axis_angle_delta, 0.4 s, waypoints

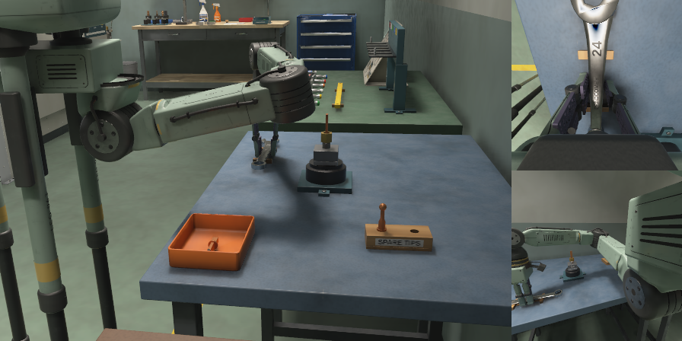R 524 326 884, 0 1 -100, 99 -12 -1, 27. Base. Camera 564 -1074 1292, -5 95 -32, 100 4 -2

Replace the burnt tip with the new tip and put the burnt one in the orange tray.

position: 0.0 0.0 0.2; gripper: 3.8
base: 0.0 0.0 0.0
